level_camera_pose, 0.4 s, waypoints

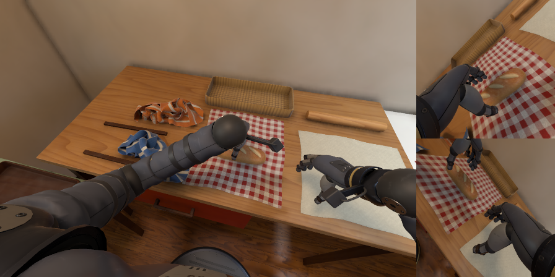R 280 467 208, 0 100 0, -17 0 99, 78, tips 15 1 125, 21 94 126, 4 95 125, -12 93 122, -27 95 107. L 98 481 348, 1 100 5, -35 5 -94, 74, tips 15 -2 125, 21 -91 125, 4 -92 125, -12 -91 121, -28 -92 108. Base. Head 15 52. Camera 1409, 0 79 62, 100 0 0
R570617302500600500483500599078t500500500i500500500m500500500r500500500l500500500 L524620337501600505465505406074t500500500i500500500m500500500r500500500l500500500 B500500500 E500500

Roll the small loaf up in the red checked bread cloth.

R562620301500600500485500599065t500507499i500493500m500492500r500493500l500493503 L510620329501600502456502410065t500494500i500505500m500504500r500505500l500504501
